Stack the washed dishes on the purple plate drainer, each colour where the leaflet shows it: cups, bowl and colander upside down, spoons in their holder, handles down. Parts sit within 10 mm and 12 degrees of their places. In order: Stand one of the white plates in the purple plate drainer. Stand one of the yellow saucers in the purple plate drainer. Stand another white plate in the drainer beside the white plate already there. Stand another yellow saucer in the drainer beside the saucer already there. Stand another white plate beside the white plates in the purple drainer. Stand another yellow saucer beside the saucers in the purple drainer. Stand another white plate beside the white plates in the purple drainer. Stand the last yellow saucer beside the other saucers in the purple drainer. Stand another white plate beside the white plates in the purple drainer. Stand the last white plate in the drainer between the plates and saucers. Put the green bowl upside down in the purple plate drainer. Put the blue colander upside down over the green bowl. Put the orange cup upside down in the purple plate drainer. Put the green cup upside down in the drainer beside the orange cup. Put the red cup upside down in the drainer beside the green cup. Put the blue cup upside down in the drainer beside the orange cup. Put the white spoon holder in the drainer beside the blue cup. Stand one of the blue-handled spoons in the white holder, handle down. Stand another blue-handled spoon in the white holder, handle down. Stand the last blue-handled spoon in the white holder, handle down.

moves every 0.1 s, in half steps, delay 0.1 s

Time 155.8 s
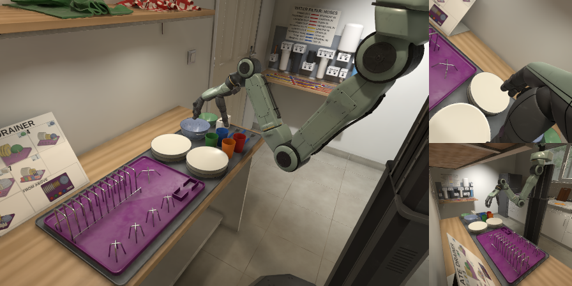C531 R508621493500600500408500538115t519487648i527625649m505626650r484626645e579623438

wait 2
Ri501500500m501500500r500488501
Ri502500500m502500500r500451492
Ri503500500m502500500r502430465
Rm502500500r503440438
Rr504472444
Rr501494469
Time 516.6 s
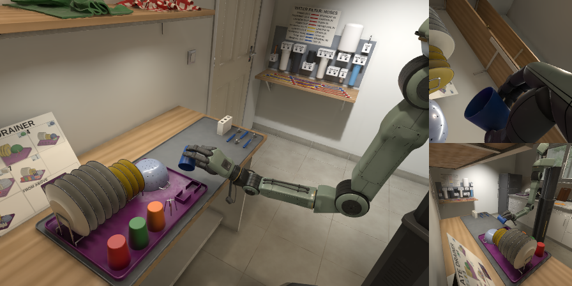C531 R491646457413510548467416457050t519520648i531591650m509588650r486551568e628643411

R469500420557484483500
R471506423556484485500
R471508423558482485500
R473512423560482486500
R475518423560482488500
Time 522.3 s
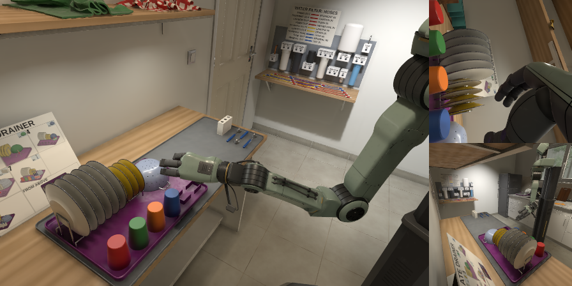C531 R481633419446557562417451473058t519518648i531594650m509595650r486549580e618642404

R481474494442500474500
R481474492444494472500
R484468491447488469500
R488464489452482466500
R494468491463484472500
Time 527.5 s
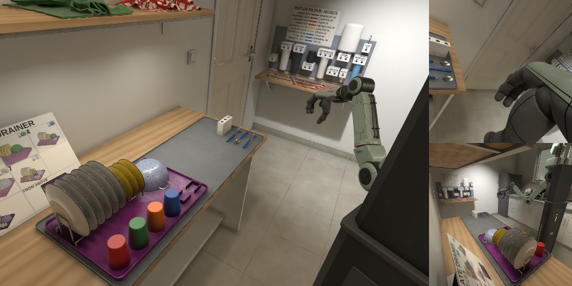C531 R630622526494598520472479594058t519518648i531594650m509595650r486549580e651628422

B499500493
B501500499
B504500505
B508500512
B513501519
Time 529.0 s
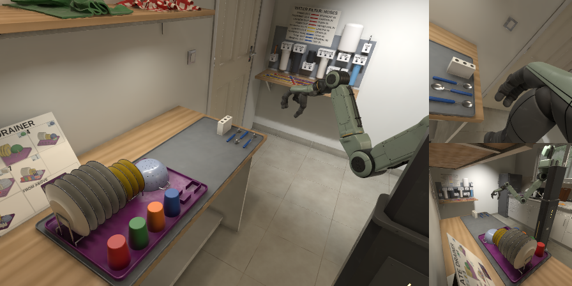C531 R601622538488598517446479581058t519518648i531594650m509595650r486549580e652628444

B544503564
B544503565
R498500500 B544503566
B544503565
B543503563
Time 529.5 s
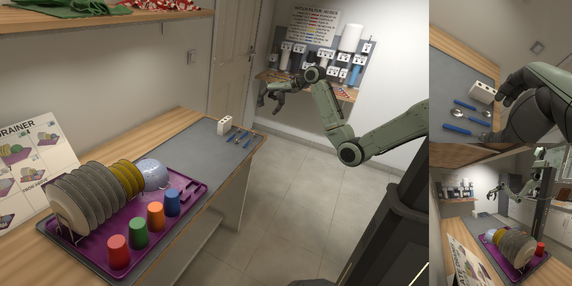C531 R574622539484598514427479565058t519518648i531594650m509595650r486549580e647628462

B541503561
R500500500 B540503559
B538502555
B535502551
B532502547
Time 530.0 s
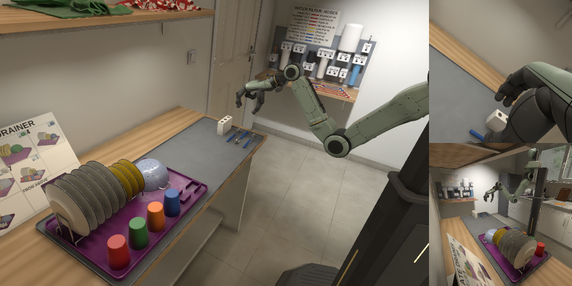C531 R548622534482598509413479545058t519518648i531594650m509595650r486549580e638628476

B529502542
B525501536
R502500500 B522501529
B518501524
B513501519
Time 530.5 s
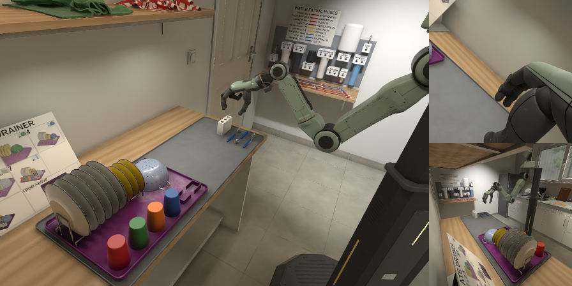C531 R532623527480598506407479531058t519518648i531594650m509595650r486549580e630628485

B509501513
R502498498 B505501507
R502498500
hold
hold
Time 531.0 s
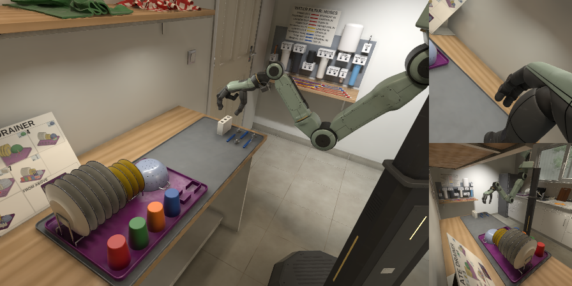C531 R529623526480598506406479527058t519518648i531594650m509595650r486549580e628628487

hold
hold
hold
hold
hold
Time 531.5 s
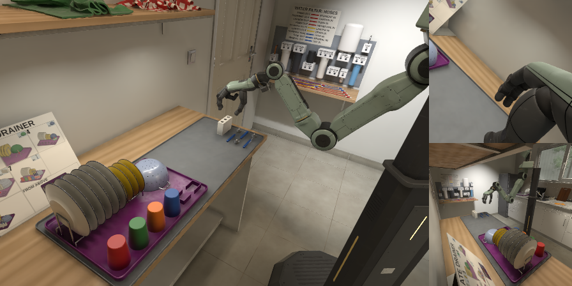C531 R529622525480598505406479527058t519518648i531594650m509595650r486549580e628628487

R503504515500502498500t500502501i500498500m499498500 B500500500
R509512537498504498500i500499500
R516520564497508495500t501507500i500497500m500497499r500500498
R521526588497512493500t500501500i500499500m500499500r501500500
R526530603497514493500t500504500i500497500m500497500r500500499
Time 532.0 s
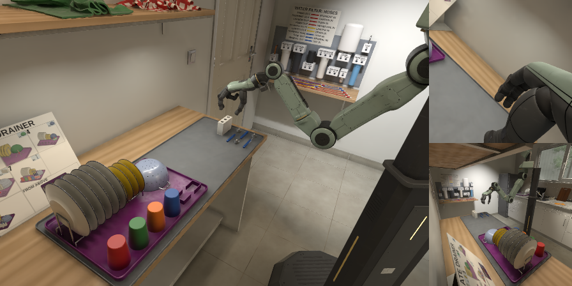C531 R531625533483598505406482530054t519520649i531593650m508593650r486549579e628627490

R529534610497516493500t500498500i500499500m500499500r500500501
R530536614499516494500
R530534614501516496500i500501500m500501500
R529532608500514498500
R528528595500512498500
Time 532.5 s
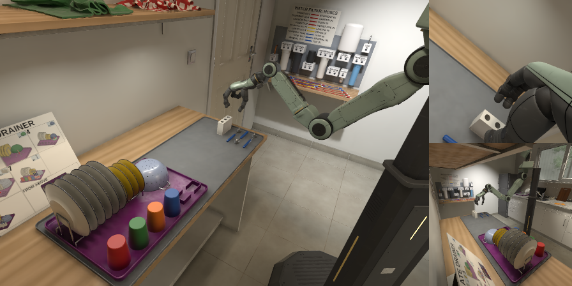C531 R539635564489599504411489544051t520521649i531591650m508591650r487549579e630623502

R521520569502510498500
R512512543
R505506517502504500500
R501500504
hold
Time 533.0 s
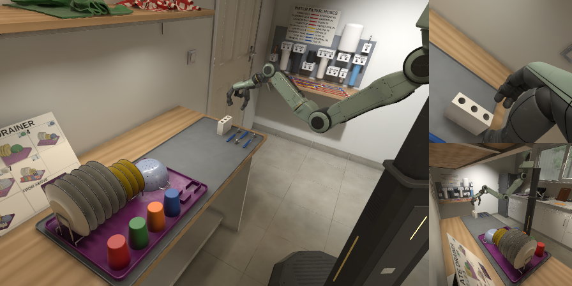C531 R544640581491599505414490550052t520520649i531592650m508592650r487549580e632620509

hold
R496506499
R488516498498500498500
R478528498499498496500
R468536498499498496500
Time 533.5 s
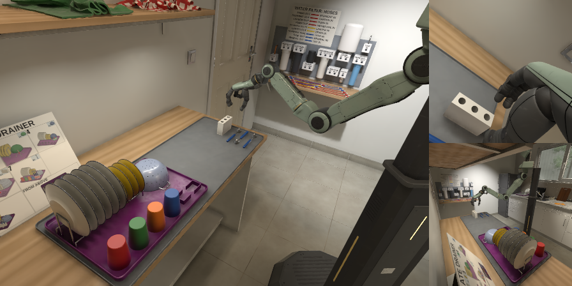C531 R543641581492600504414491551052t520520649i531592650m508592650r487549580e631619509

R464544495497500493500
R462548494497500493500
R466546497497500495500
R474544497
R486538497500500498500
